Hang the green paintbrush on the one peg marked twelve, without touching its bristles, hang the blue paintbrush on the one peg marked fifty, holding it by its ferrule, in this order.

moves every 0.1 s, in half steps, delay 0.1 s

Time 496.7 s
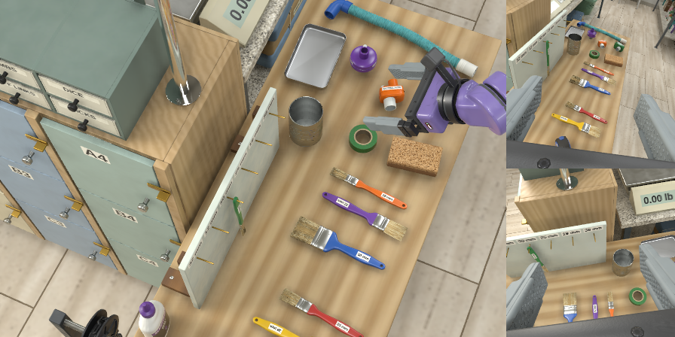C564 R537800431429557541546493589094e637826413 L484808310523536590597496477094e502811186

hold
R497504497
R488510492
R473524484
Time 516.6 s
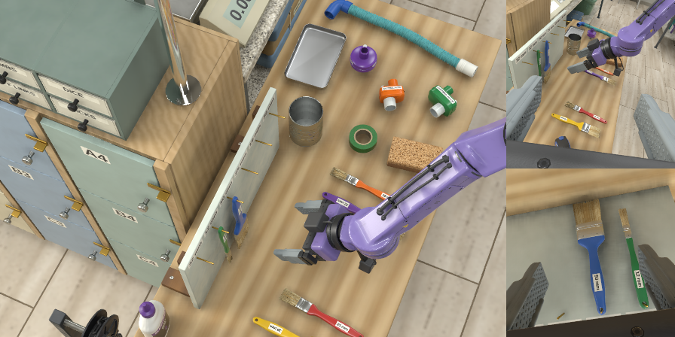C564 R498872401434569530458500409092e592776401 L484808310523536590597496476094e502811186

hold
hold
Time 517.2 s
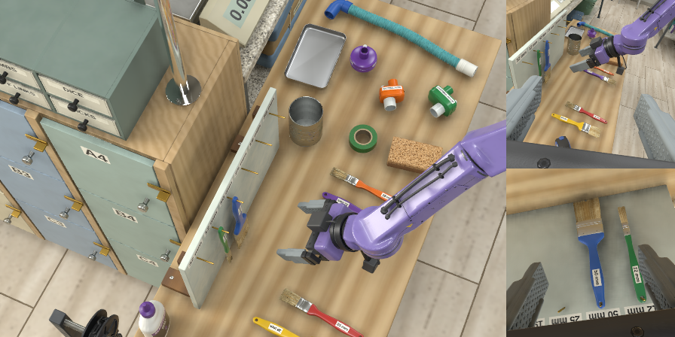C564 R499870400434569530458500409092e594775401 L484808310523536590597496477094e502811186

hold
hold
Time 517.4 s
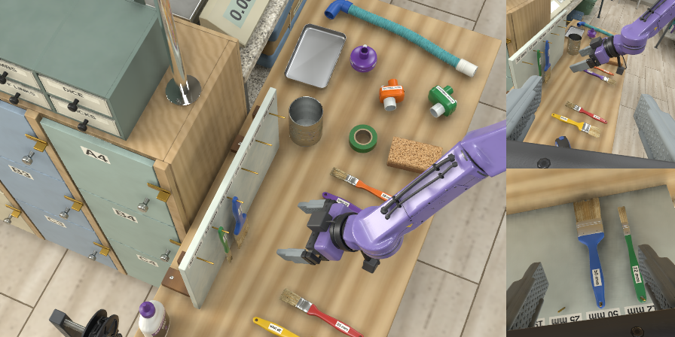C564 R499870400434569530458500409092e594775401 L484808310523536590597496477094e502811186

hold
hold
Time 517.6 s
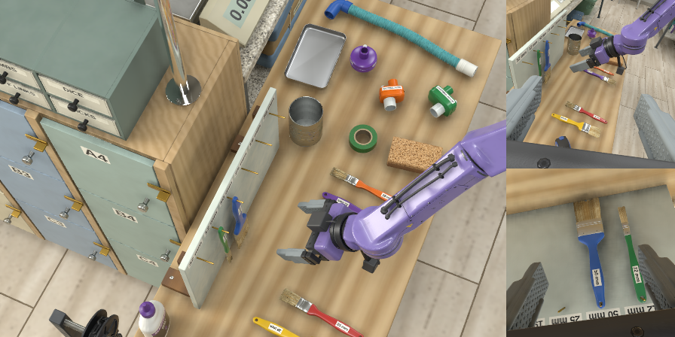C564 R499870400434569530458500409092e594775401 L484808310523536590597496477094e502811186

done
